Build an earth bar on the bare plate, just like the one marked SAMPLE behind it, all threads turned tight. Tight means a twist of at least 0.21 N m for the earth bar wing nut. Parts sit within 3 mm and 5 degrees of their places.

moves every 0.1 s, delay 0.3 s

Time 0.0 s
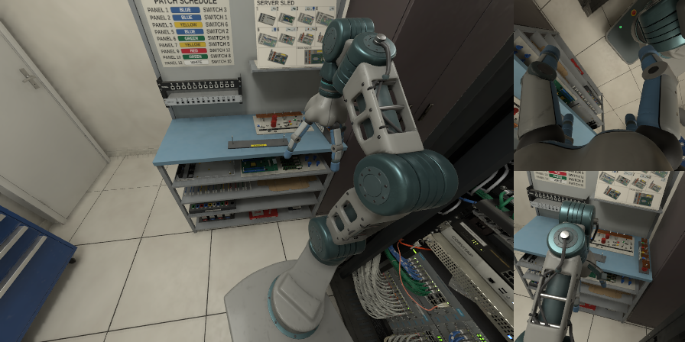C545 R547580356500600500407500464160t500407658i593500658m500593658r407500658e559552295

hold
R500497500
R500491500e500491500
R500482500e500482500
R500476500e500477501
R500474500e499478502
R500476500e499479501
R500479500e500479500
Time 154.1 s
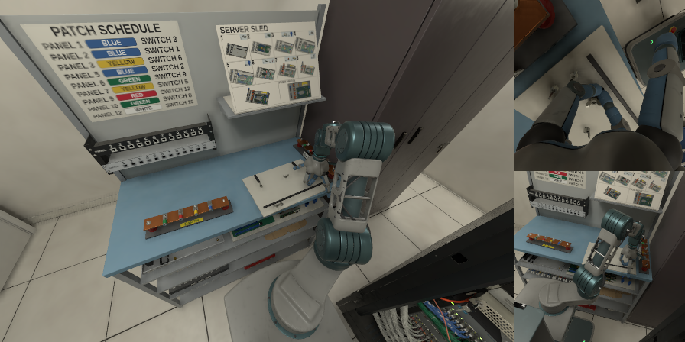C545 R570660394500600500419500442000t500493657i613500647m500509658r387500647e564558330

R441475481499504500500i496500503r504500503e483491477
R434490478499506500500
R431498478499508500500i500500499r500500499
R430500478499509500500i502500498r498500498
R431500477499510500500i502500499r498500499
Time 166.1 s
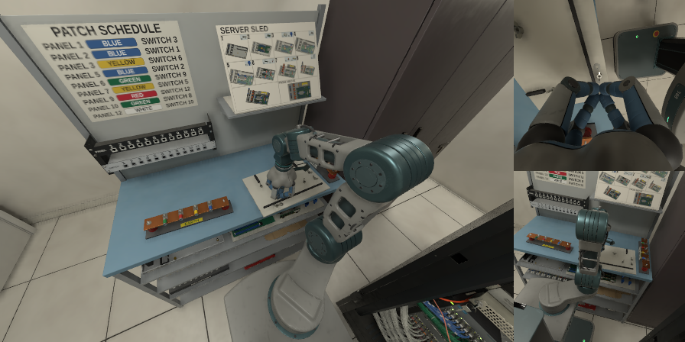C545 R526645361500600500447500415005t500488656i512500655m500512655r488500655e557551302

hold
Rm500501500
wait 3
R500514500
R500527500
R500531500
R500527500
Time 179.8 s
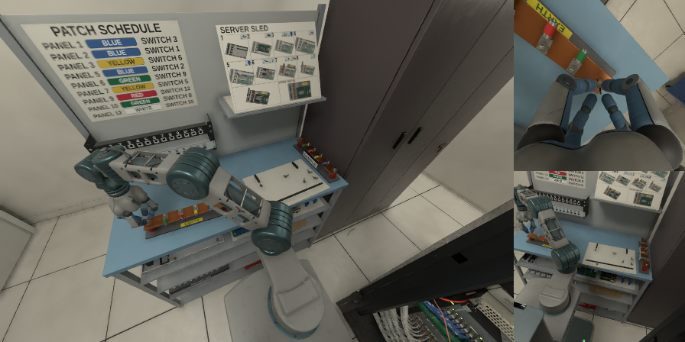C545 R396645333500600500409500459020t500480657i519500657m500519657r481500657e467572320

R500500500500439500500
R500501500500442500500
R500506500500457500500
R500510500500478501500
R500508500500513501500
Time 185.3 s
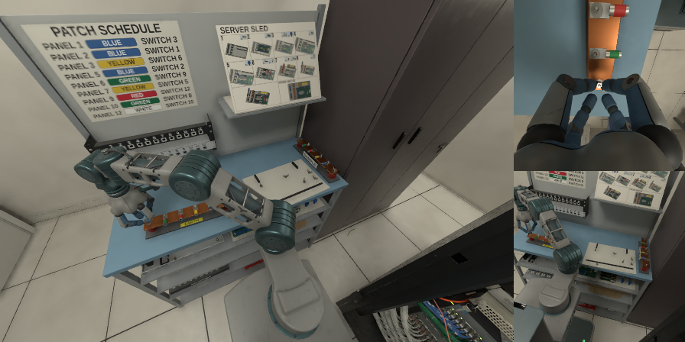C545 R396645333500600500475500403020t500480657i520500657m500519657r481500658e467575320

R500509500500513500500
R500503501500543500500e500501501
R501500500500558500500
R500501500500561500500
R500501500500561500500t500501500
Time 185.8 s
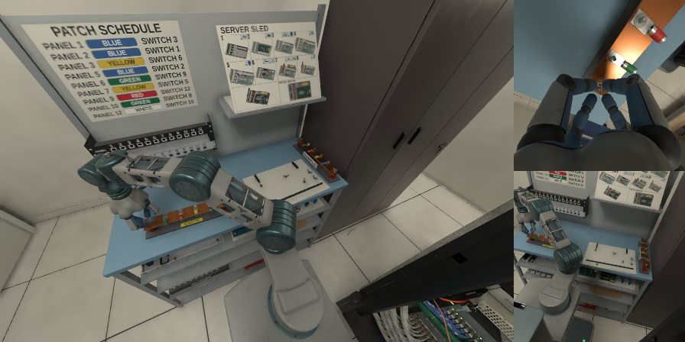C545 R396649333500600500507500400020t500480657i520500657m500519657r481500658e467576320

R500500500500561500500e500500500
R500500500500561500500m500500501
R500500500500561500500
R500500500500561500500
R500501500500561500500
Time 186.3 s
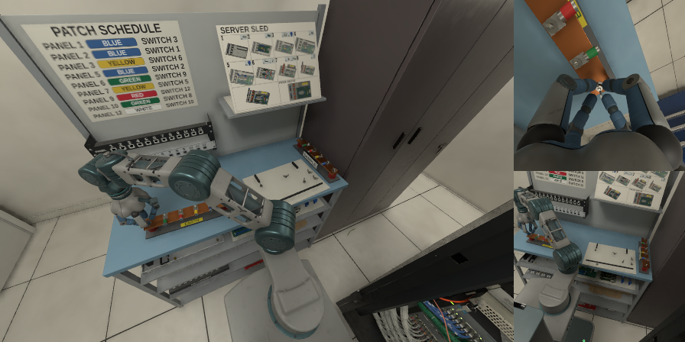C545 R396648333500600500414500450020t500480658i520500657m500520657r481500658e467575320

R500501500500561500500
R500500500500561500500
R500500500500561500500m500499499e500500500
R500500500500561500500
R500500500500561500500
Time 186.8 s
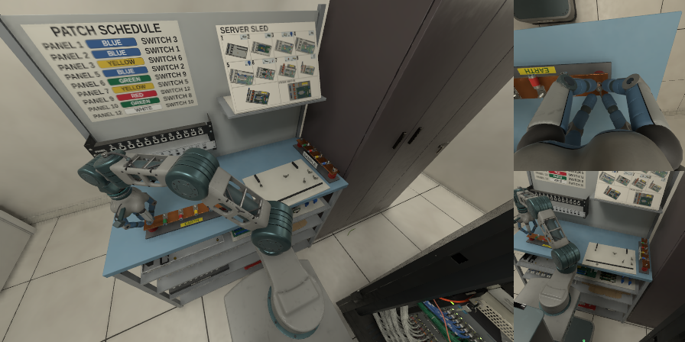C545 R396648333500600500417500556021t500480658i520500657m500520658r481500658e466573319

R500500500500561500500m500499499
R500500500500561501500
R500500500500561501500
R500500500500561500500m500498499
R500500500500561500500e499499499
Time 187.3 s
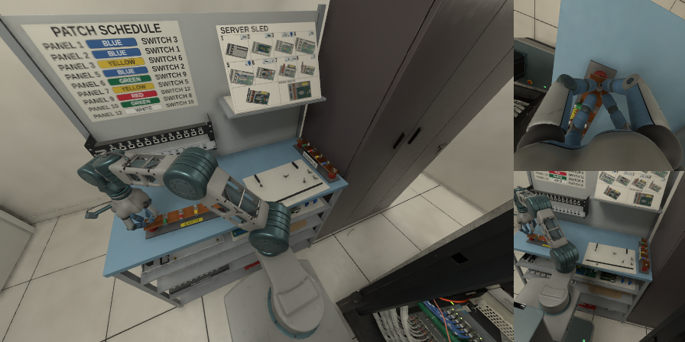C545 R396649333500600500514500599021t500481658i520500657m500520658r481500658e466572319

R500500500500561500500
R501499500500554500500
R500494500500519500500m500498499
R500489500500479500500
R500491500500453500500m500499500
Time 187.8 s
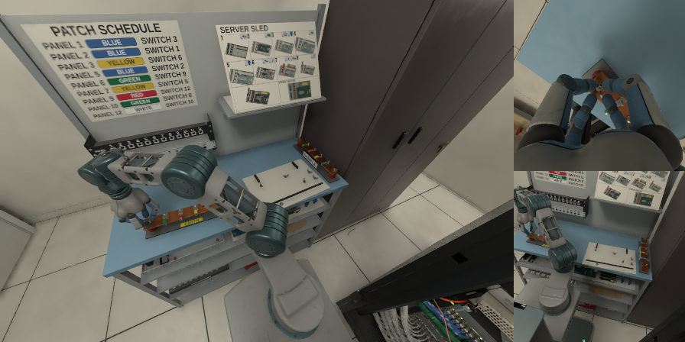C545 R396648333500600500597500523021t500480658i520500657m500520657r481500658e466569318

R500497500500443500500
R500500500500440500500m500501501
R500500501500439500500e502505503
R500500500500439500500
R501500500500439500500
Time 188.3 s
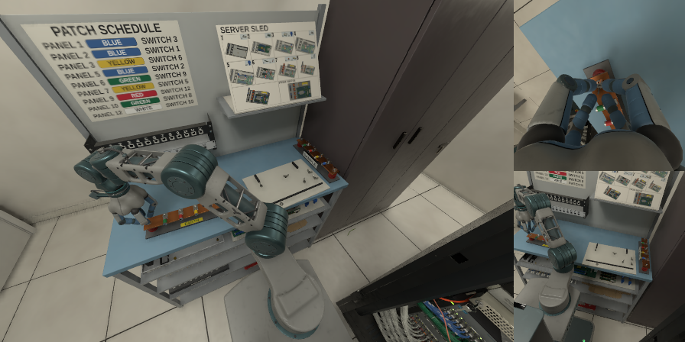C545 R396645333500600500555500583019t500481658i520500657m500519657r481500658e466570318

R501500500500439500500
R500500500500439500500
R500500500500439500500e500505502
R500500500500439500500
R501500501500439500500
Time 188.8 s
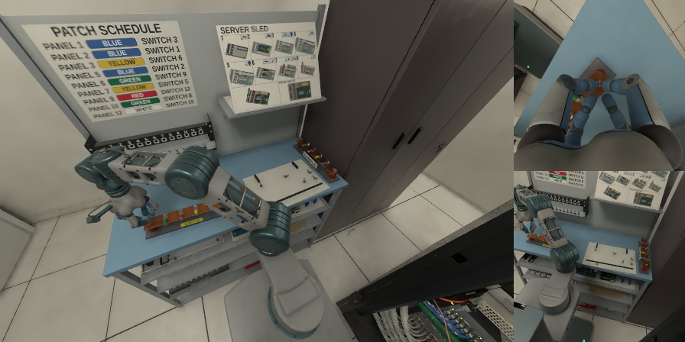C545 R396646333500600500459500591020t500481658i520500657m500520658r481500658e467571319

R500500500500439500500
R500500499500440500500
R500500500500440500500
R500500500500439500500e501506502
R500500500500439500500
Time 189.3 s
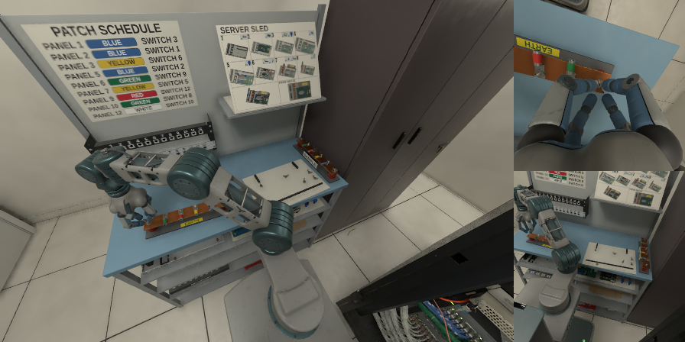C545 R396645333500600500400500502020t500481658i520500657m500520658r481500658e467573320

R500500500500439500500
R500500500501439500500
R500500500501439500500
R500500500500442500500
R500506500500457500500
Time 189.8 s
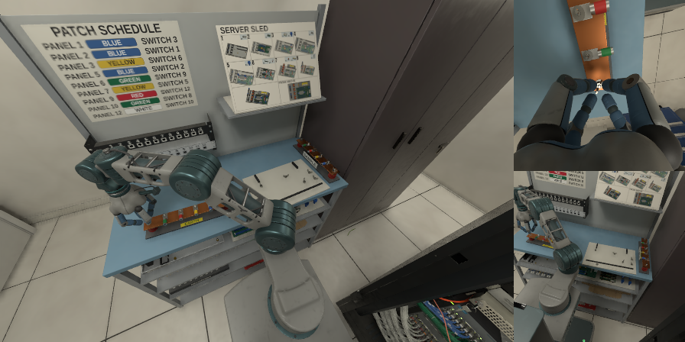C545 R396646333500600499454500411020t500481658i520500657m500520658r481500658e467575321

R500511500500474500500
R501509500500488500500
R500503500
hold
hold
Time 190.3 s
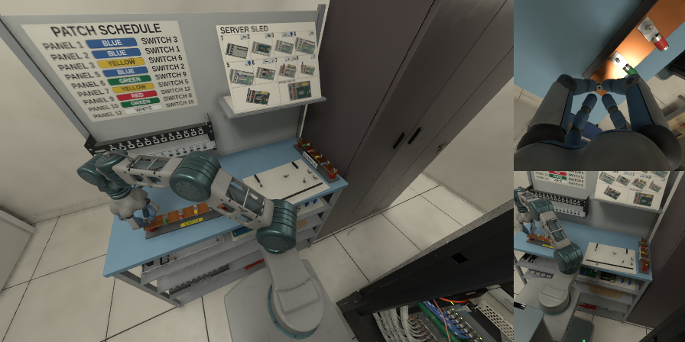C545 R396648333500600500530500405020t500481658i520500657m500520658r481500658e467576321

R500500500500525500500e502501500
R501500500500550500500
R501500500500560500500
R500500500500560500500
R500500500500561500500i499500501e499500500
R500500500500561500500r501500499
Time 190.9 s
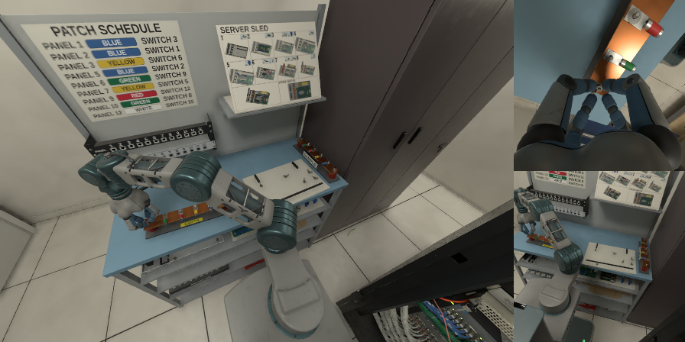C545 R396649333500600500496500400020t500481658i520500657m500520658r480500658e467576320

R500500500500561500500
R500500500500561500500i499500500
R500500501500561500500
R500500501500561500500r502500499
R500500500500561500500e500500500
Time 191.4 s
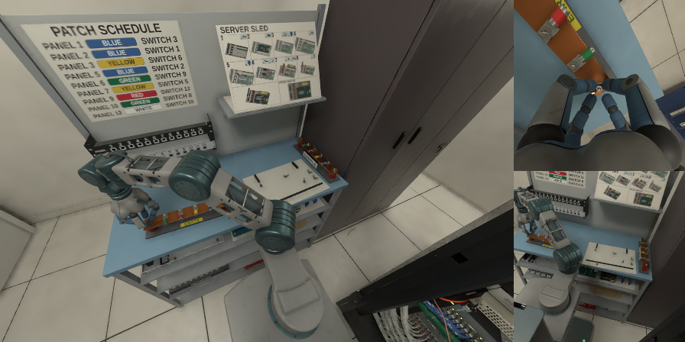C545 R396649333500600500409500460020t500481658i520500658m500520658r480500658e467575320

R500500500500561500500i498500499
R501500500500561500500
R500500500500561500500
R500500500500561500500r502500500
R500500500500561500500i498500499
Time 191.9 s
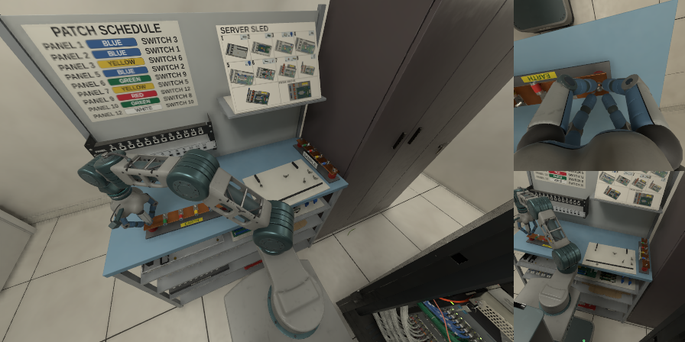C545 R396649333500600500432500573020t500481658i520500658m500520658r480500657e466573319

R500500500500561501500
R500500500500561501500r503500499
R501500500500561500500i498500499e500500500
R500500500500561500500
R500500500500561500500i498500498
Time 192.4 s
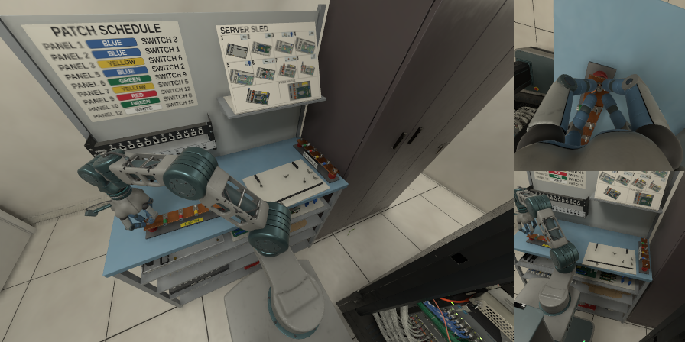C545 R396649333500600500536500593020t500481658i520500658m500520658r480500658e466571319

R500499500500554500500
R500494500500518500500i497500498
R500489500500479500500
R500491500500454500500i500500501r501500500
R500497500500443500500i501500501r499500500
